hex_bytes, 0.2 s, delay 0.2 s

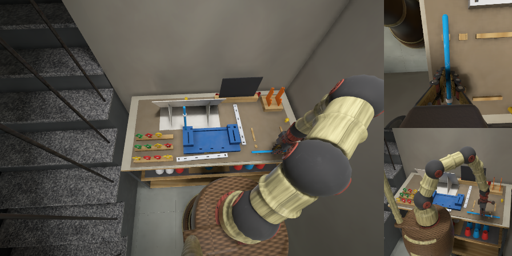R 514 991 385, 0 100 1, -5 -1 100, 13. Base. Camera 1035, 0 88 48, 100 0 0

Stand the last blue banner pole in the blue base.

89385073B87F8FD9EFEE2800800800
